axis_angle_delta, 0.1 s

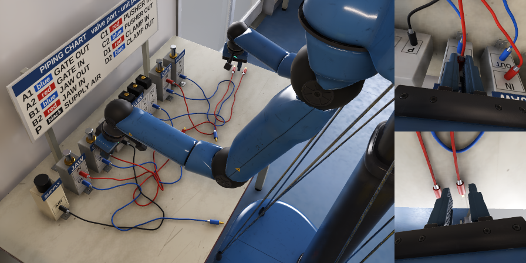R 470 -419 39, 10 -33 -94, 95 30 0, 29. L 598 224 98, 33 0 -94, 0 100 0, 12. Base. Camera 44 733 1030, 29 -59 -76, -87 -49 4

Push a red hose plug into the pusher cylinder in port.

right position: 0.3 -0.3 -1.2
left position: 1.4 0.0 0.2; rotation: 0.11 -0.99 0.01 1.3; gripper: 0.7
base: 0.0 0.0 0.0
